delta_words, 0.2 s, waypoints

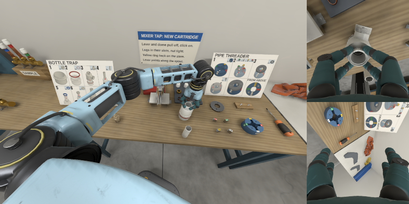R 564 242 193, 49 70 51, 16 -65 74, 112, tips 19 -66 131, 19 66 131, -19 66 131, -19 -66 131. L 199 458 363, 0 100 -1, 89 -1 -46, 17, tips 20 17 129, 19 -17 129, -19 -15 129, -19 17 130. Base. Head 25 50. Camera 1434, 0 77 64, 100 0 0

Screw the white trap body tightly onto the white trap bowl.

R right 1 down 1 away 1 tipaway 0t500500500i500500500m500500500r500500500 L right 2 down 10 cw 39 close 15t498474486i500541471m500540471r500458470 B500500500 E500500
